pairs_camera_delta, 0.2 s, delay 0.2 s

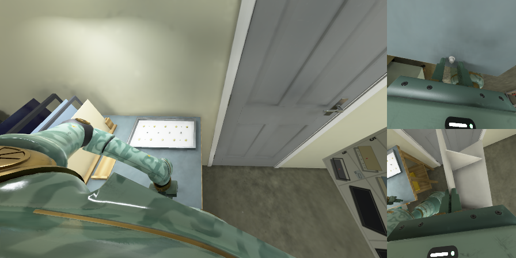R 544 112 194, -3 23 97, 99 15 -1, 3. L -124 330 587, 0 86 52, 100 1 -2, 30. Base. Head 22 51. Camera 679, 0 -63 -78

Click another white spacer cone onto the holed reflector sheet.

R: position x=+0 y=+0 z=-1 rotation rx=+0.0 ry=+0.1 rz=-0.1 grip=-3 | L: position x=+0 y=+6 z=+8 rotation rx=+0.2 ry=+0.1 rz=-0.1 | base forward=+0 left=+0 turn_left=+0.0
